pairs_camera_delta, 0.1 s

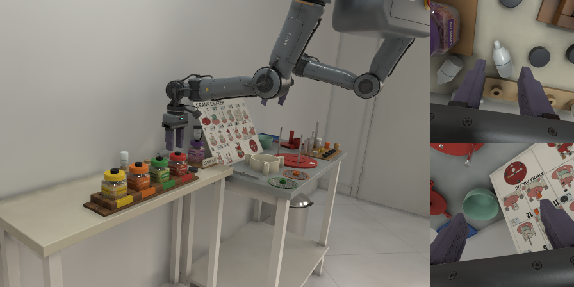R 271 -195 1555, -22 86 46, -85 6 -52, 94. L -153 8 1233, -7 97 25, -55 17 -82, 44. Base. Camera 1220, 7 -97 -24

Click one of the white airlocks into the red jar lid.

R: position x=+0 y=+0 z=+0 | L: position x=-13 y=+17 z=+7 rotation rx=+1.1 ry=-20.4 rz=-4.9 | base forward=+0 left=+0 turn_left=+0.0
